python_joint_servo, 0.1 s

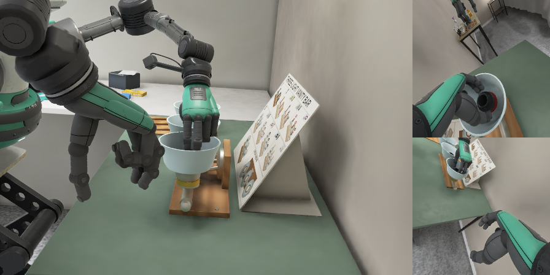R joints 113 100 -75 104 116 -84 -35, 424 -441 233, 1 -1 -100, 74 67 0, 62, tips 14 8 124, 23 85 125, 6 85 126, -10 40 66, -22 39 60. L joints 130 28 -113 98 128 -44 -27, 500 -42 143, -1 1 -100, -16 99 1, 54, tips 16 -12 125, 23 -81 125, 6 -81 125, -10 -40 65, -21 -39 60. Torso joints 156. Base. Camera 534 -945 457, 0 95 -30, 100 2 6
right.servo_j([1.980, 1.744, -1.308, 1.808, 2.018, -1.460, -0.603])
right.gripper.move(0.062)
right.move_thumb(0.014, 0.008, 0.124)
right.move_index(0.023, 0.085, 0.125)
right.move_middle(0.006, 0.085, 0.126)
right.move_ring(-0.010, 0.040, 0.066)
right.move_little(-0.022, 0.039, 0.060)
left.servo_j([2.275, 0.492, -1.979, 1.707, 2.241, -0.765, -0.464])
left.gripper.move(0.054)
left.move_thumb(0.016, -0.012, 0.125)
left.move_index(0.023, -0.081, 0.125)
left.move_middle(0.006, -0.081, 0.125)
left.move_ring(-0.010, -0.040, 0.065)
left.move_little(-0.021, -0.039, 0.060)
torso.move(0.156)
base.move(0.000, 0.000, 0.000)

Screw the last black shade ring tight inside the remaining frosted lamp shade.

right.servo_j([1.980, 1.744, -1.308, 1.806, 2.018, -1.460, -0.605])
right.move_thumb(0.015, 0.008, 0.124)
right.move_ring(-0.010, 0.041, 0.065)
right.move_little(-0.021, 0.039, 0.060)
left.servo_j([2.560, 0.392, -2.240, 1.870, 2.069, -0.495, 0.186])
left.move_thumb(0.015, -0.012, 0.125)
left.move_ring(-0.010, -0.040, 0.066)
